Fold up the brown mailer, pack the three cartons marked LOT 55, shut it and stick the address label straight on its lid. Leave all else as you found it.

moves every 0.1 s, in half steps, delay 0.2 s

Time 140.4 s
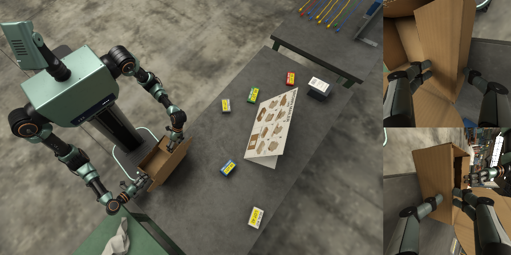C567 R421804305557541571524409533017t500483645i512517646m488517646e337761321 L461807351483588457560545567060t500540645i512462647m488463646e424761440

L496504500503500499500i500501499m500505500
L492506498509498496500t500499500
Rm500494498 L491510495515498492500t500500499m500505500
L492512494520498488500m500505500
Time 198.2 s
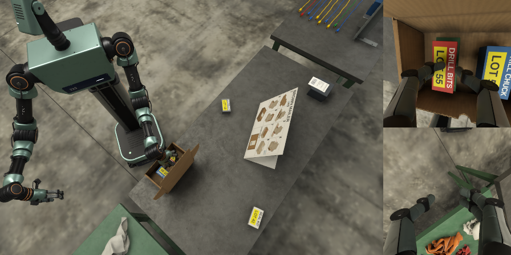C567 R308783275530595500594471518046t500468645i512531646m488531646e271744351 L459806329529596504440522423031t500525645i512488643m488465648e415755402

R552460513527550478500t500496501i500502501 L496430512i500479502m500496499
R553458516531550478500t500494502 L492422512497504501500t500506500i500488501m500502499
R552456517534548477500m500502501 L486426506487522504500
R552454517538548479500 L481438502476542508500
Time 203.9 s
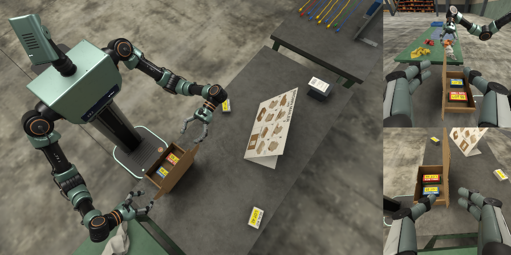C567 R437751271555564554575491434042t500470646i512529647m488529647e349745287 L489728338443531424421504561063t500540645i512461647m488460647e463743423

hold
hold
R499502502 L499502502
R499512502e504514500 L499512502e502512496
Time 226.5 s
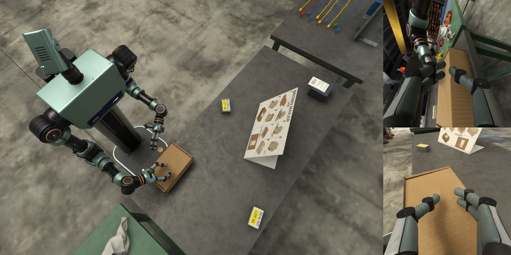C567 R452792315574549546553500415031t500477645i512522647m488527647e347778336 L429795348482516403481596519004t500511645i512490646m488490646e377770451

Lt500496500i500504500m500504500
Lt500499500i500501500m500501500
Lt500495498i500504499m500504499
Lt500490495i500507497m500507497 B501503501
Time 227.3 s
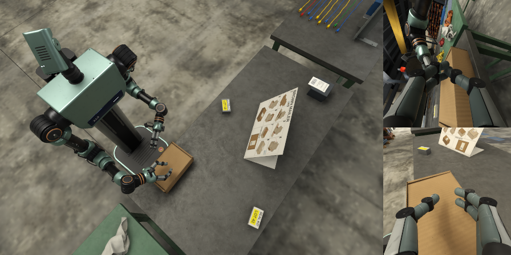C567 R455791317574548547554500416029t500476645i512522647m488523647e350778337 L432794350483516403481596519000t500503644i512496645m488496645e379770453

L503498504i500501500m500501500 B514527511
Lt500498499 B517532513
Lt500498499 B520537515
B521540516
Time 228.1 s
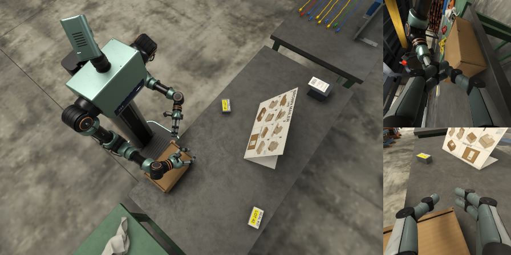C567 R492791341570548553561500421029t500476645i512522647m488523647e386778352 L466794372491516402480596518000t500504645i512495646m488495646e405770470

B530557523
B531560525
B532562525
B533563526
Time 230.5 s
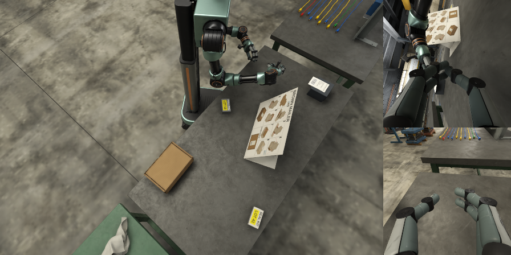C567 R634791492543549576587500451029t500476645i512522647m488523647e531778460 L598794510531516406474596508000t500504645i512496646m488495646e502770575

B507513505
B504508503
hold
hold
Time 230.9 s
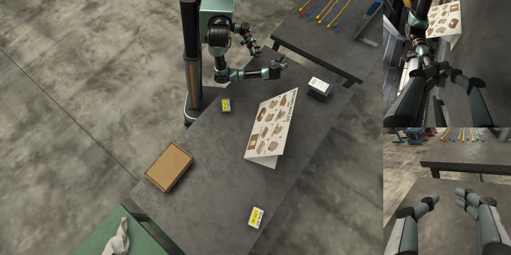C567 R639791499542549577588500452029t500476645i512522647m488523647e537778465 L602794517532516407474596507000t500504645i512496646m488495646e505770580

hold
hold
hold
hold
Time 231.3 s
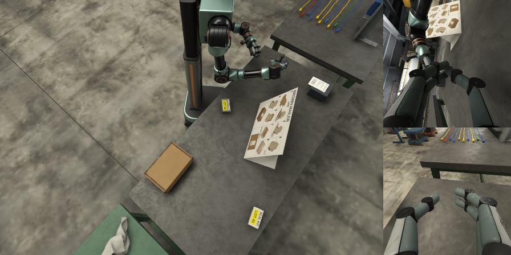C567 R638791499542548577588500452029t500476645i512522647m488523647e536778465 L602794516532516407474596508000t500504645i512496646m488495646e505770580

hold
hold
hold
R502498496497500496500
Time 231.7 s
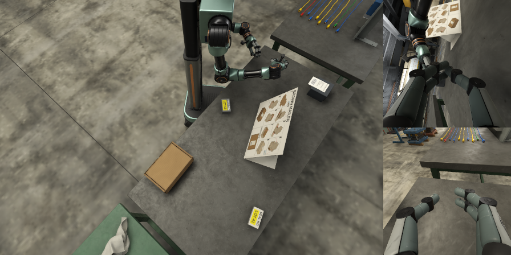C567 R638791499542549577588500452029t500476645i512522647m488523647e537778465 L602794517532516407474596508000t500504645i512496646m488495646e505770580

R515498479486502484500
R533500458472506468500
R542500445463506459500
R543500441460508455500
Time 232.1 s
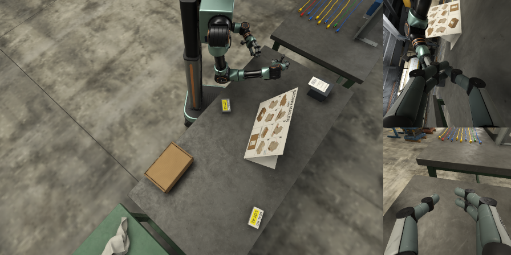C567 R642791494549551571586484452029t500476645i512522647m488523647e537778464 L602794517532516407474596508000t500504645i512496646m488495646e506770580

R549500440458508454500
R549502440458508454500
R549502440459508452500
R547504439459508452500
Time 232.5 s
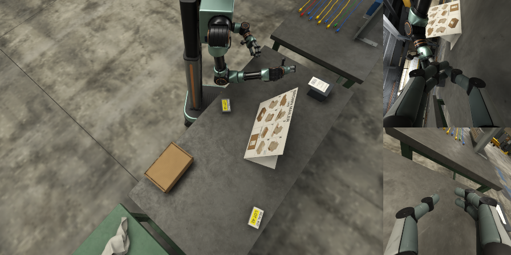C567 R653792481569549552572444459030t500476645i512522647m488523647e536778461 L602794517532516407474596508000t500504645i512496646m488495646e505770580

R547504439457508451500
R547502439457510451500
R549502440459510452500
R547502443462508456500
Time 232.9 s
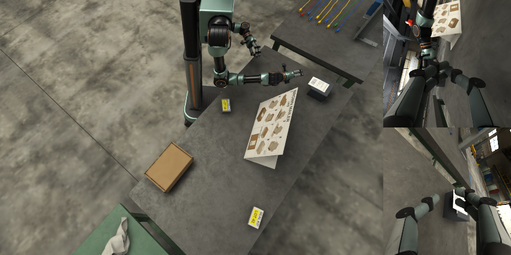C567 R664792467587535535544413478030t500476645i512522647m488523647e535778457 L602794517532516407474596508000t500504645i512496646m488495646e505770580

R541504451467506463500
R533502458472506468500
R518502473481506479500
hold
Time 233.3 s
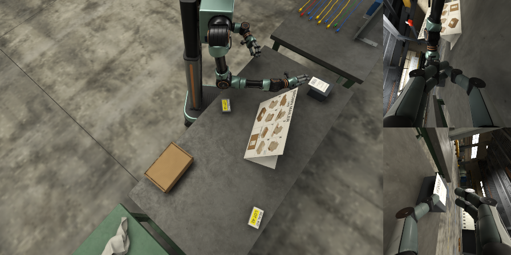C567 R674793456596516525516401500030t500476645i512522647m488523647e540777454 L602794517532516407474596508000t500504645i512496646m488495646e505770580

R497498501498500499500
hold
hold
hold
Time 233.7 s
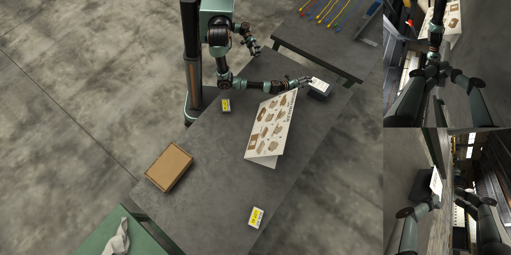C567 R675793455596514523513401503030t500476645i512522647m488523647e540777453 L602794517532516407474596508000t500504645i512496646m488495646e505770580

hold
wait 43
R496520525t500505500i500494500m500495500
R499540547
R526548545t500505500i500494500m500495500
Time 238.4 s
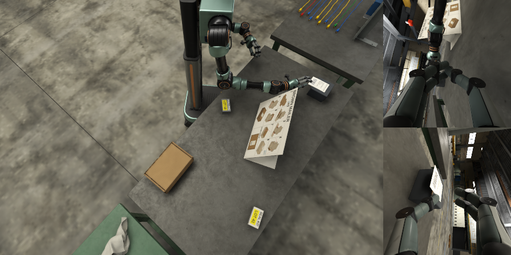C567 R675794456596514523513401503027t500477645i512521647m488522647e540777455 L602794516532516407474596508000t500504645i512496646m488495646e505770580

R556540526t500505500i500494500m500495500
R563526508t500505500i500494500m500495500
R548512493t500505500i500494500m500495500
R526502493t500505500i500494499m500495500
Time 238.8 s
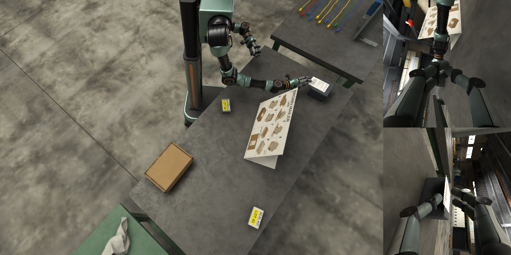C567 R684803463596513523513401503014t500484645i512513647m488516647e551774459 L602794517532516407474596508000t500504645i512496646m488495646e505770580

R505498498t500505500i500494499m500495500
Rt500505500i500494500m500495500
Rt500505500m500495500
Rt500505500m500495500
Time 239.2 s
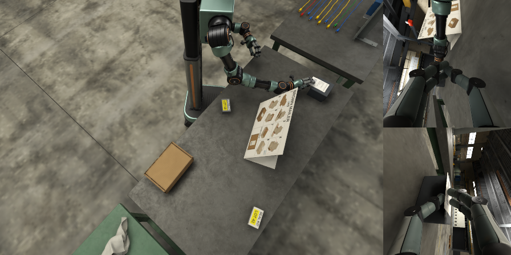C567 R688804462596514523513401503003t500489645i512507646m488511647e556773458 L602794517532516407474596508000t500504645i512496646m488495646e505770580

Rt500502499i500498499m500499499
Rt500505497i500495497m500497498
Rt500508495i500492496m500495497
Rt500509495i500491496
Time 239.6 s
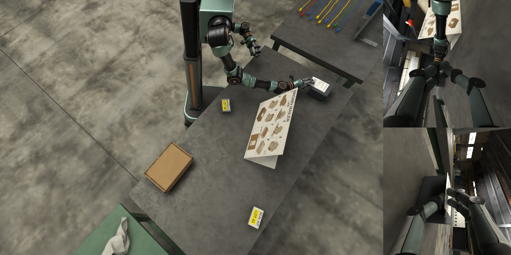C567 R687804462596514523513401503000t500492646i512506647m488507646e556773458 L602794517532516407474596508000t500504645i512496646m488495646e505770580

Rt500509496m500495498
hold
hold
hold
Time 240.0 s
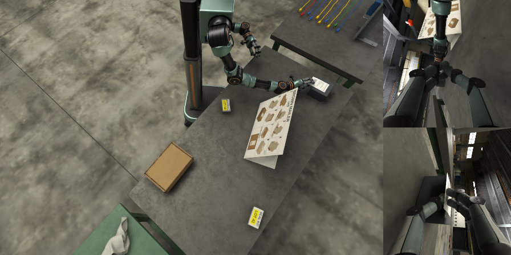C567 R688804462596514523513401503000t500492645i512505647m488506646e556772458 L602794517532516407474596508000t500504645i512496646m488495646e505770580

hold
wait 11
R494498504 L529496513501496521500
R490496506 L562492525502494544500
R486498511 L584490534502492557500
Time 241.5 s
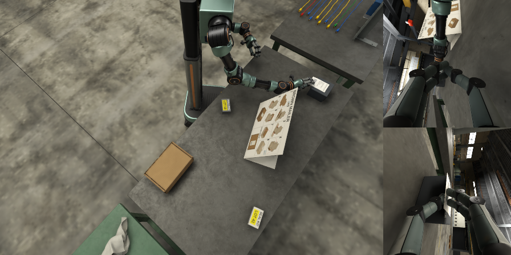C567 R688804462596514523513401503000t500492645i512505647m488506646e556772458 L602794517532516407474596508000t500504645i512496646m488495646e505770580

R485496512 L591492537502490562500
R482492513 L595492537503488564500
R482488513 L595490537504488567500
R483476511 L595490537504490567500
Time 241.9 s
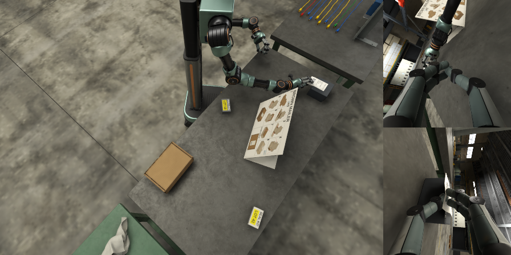C567 R685803464596514523513401503000t500493645i512504646m488507646e552774460 L621793524528531409435576506000t500504645i512496646m488495646e530776592

R483464511t500505498i500496498m500498499 L595490537504490567500
R487450509 L594490537505488565500
R487444509500498500500 L592490536504488563500
R477450522501488503500m500497499 L575492529503492551500
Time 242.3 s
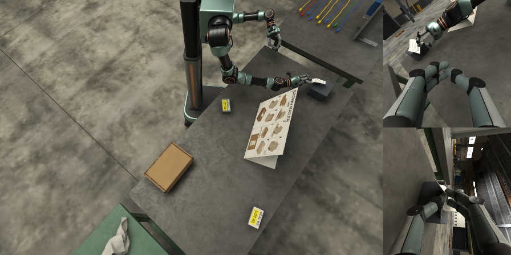C567 R682798466596514523514401503000t500493645i512503646m488507646e547776463 L642792532515545412407536502000t500504645i512496646m488495646e558775596

R464460540504474506500 L556494522502494539500
R450458558507460508500t500506497i500495498m500496499 L530496511502496523500
R438452569509450509500t500507497
R435448575511446510500t500508496i500494497m500495498
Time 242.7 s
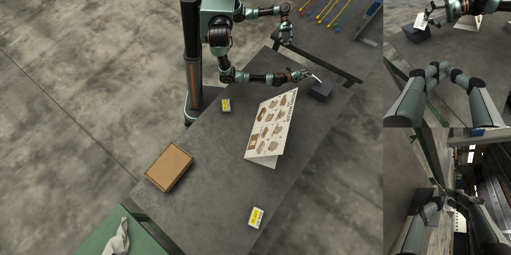C567 R678789471594516531516401504000t500493645i512504646m488507646e544776463 L655791538504549413400504497000t500504645i512496646m488495646e574770596

R433448578510444512500
R434446581510444512500
R437448580510444512500
R442452574509448509500
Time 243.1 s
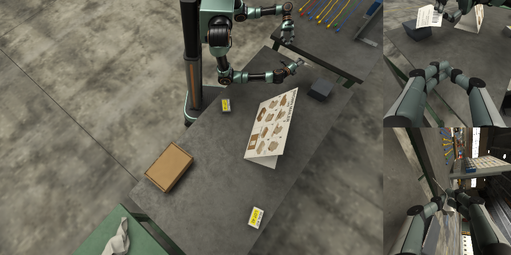C567 R662778490571521568524403505000t500494645i512504646m488507646e543777461 L657790538503550413400500497000t500504645i512496646m488495646e576769595

R449458564507454508500
R458464552508462506500
R469472538506472505500
R483486520504484502500
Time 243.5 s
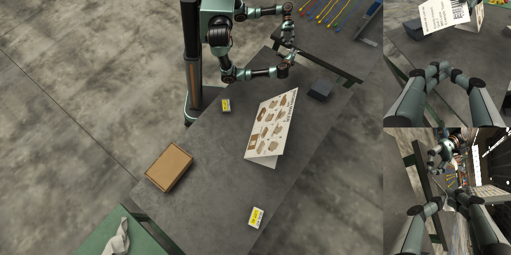C567 R650769505542521589529405509000t500494645i512504646m488507646e549775465 L657791538503550413400500497000t500504645i512496646m488495646e576769595

R492492507
hold
R498496499500500500500
R498498499
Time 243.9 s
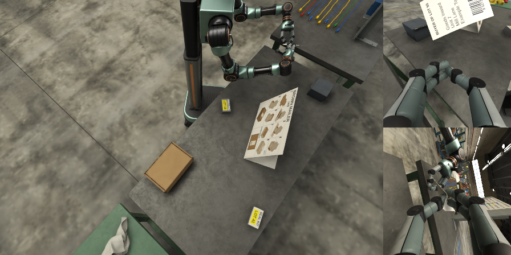C567 R647767509533519593529405509000t500494645i512504646m488507646e551774466 L657791538503550413400500497000t500504645i512496646m488495646e576769595

hold
hold
L496496500
hold
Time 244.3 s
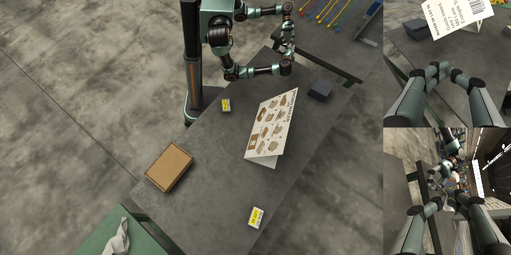C567 R647767509533519593530405509000t500494645i512504646m488507646e551774466 L657791538503550413400500496000t500504645i512496646m488495646e576769595

R496498498
hold
hold
hold
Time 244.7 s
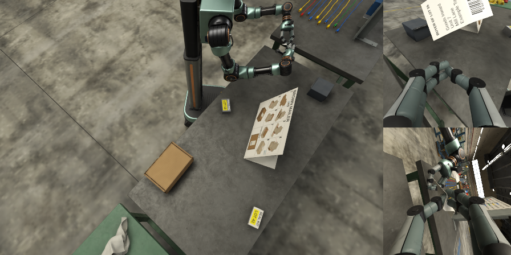C567 R647767509533519593529405509000t500494645i512504646m488507646e551774466 L656790538503550413400500496000t500504645i512496646m488495646e576769595

hold
B498497497
B496492492
B492486487
B489480482
B485473476
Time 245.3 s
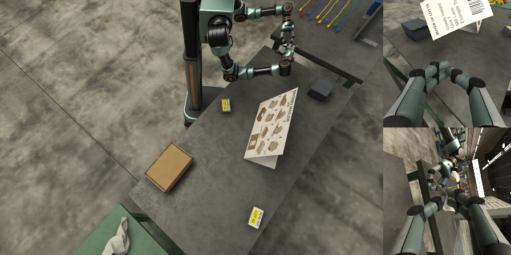C567 R645767506534519592530405509000t500494645i512504646m488507646e547774462 L656791535502549413400500498000t500504645i512496646m488495646e575769591

B482468471
B480464466
B477459461
L498498499 B474454457
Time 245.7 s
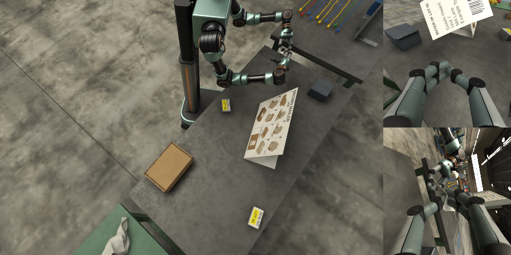C567 R635767485541519589530405507000t500494645i512504646m488507646e533774448 L647790513495550413400500506000t500504645i512496646m488495646e571769574

B471451454
B468447450
B467444447
B466442445
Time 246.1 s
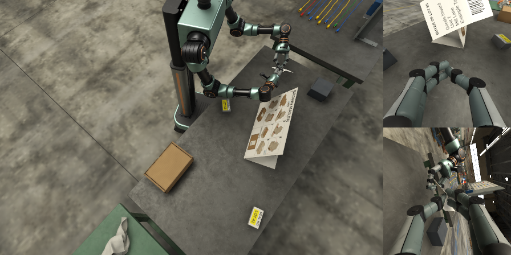C567 R618767456551519584531405503000t500494645i512504646m488507646e514774433 L633791483485549414401500517000t500504645i512496646m488495646e565769555

B464440443
B463438441
B463438441
B462438440
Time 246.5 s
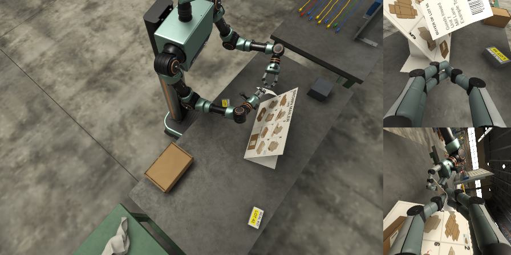C567 R582767414565519573531405497000t500494645i512504646m488507646e471774408 L602791437469550419406500535000t500504645i512496646m488495646e546769517

B462437440
B462436440
B463438441
B463440442
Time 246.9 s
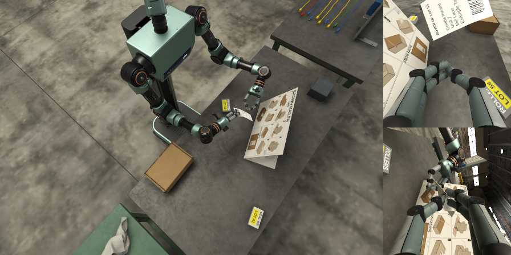C567 R541767380577519560530405492000t500494645i512504646m488507646e431774394 L565790399456550425414500551000t500504645i512496646m488495646e524769488

B466443446
B467444447
B470448451
B472453455
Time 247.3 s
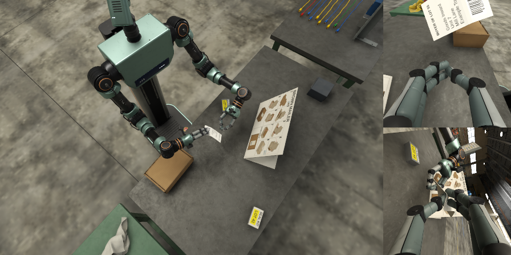C567 R502767358586519548528405487000t500494645i512504646m488507646e401774389 L528790373445550433423500563000t500504645i512496646m488495646e505769470

B474456458
B477460462
Ri500495498m500494497 B481466468
B483470472
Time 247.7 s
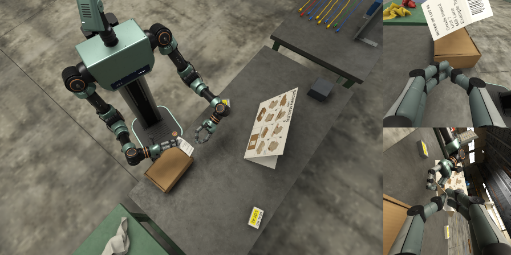C567 R463767342592519536526405484000t500494645i512504646m488507646e368774387 L492790354436550441432500574000t500504645i512496646m488495646e482769453

B487476478
B490482483
B493487487
B496493493
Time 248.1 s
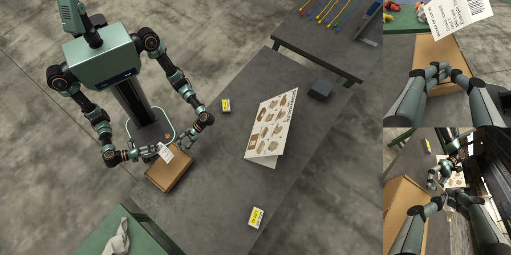C567 R437767336594519527524405481000t500494645i512504646m488506646e345774389 L466790344431550447439500579000t500504645i512496646m488495646e465769443

hold
hold
hold
hold
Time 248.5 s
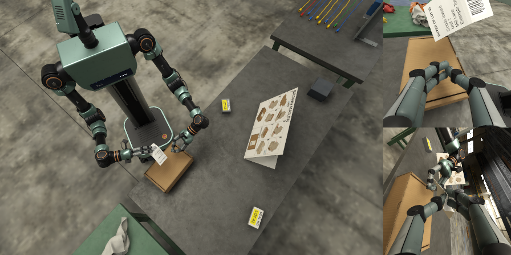C567 R432767335595519525524405481000t500494645i512504646m488506645e342774389 L461790343430550449441500580000t500504645i512496646m488495646e463769442

hold
Rm500495498
hold
hold
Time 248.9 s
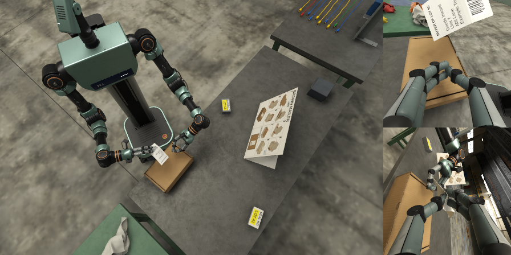C567 R432767335595519525524405481000t500494645i512504646m488506646e342774389 L462790343430550448441500580000t500504645i512496646m488495646e463769442

hold
hold
R499518475 L513488480
R504542448 L525482459
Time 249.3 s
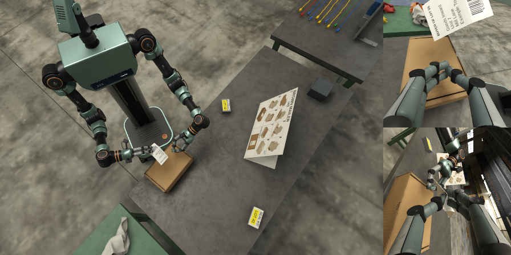C567 R432767335595519525524405481000t500494645i512504646m488506646e342774389 L462790343430550448441500580000t500504645i512496646m488495646e463769442

R517560432 L527494447
R527564433 L521512450501498498500
R532554447 L511510470
R528538467
